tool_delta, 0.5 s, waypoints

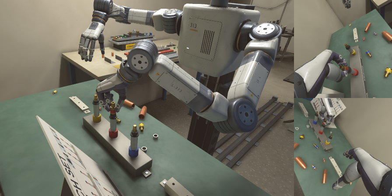R -208 271 867, 0 100 0, -32 0 -95, 96, tips 15 -12 123, 21 106 124, 4 106 125, -13 107 122, -28 104 102. L -86 347 558, 1 100 -1, 92 -2 -40, 11, tips 16 -34 124, 25 -60 126, 6 -60 125, -10 -40 61, -21 -39 55. Base. Camera 502, 3 48 88, 100 -7 0

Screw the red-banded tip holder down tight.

R500500500500500500500t500500500i500500500m500500500r500500500l500500500 L501499500501498627489t500489497i499507498m500505498r500499496l500499497 B500500500
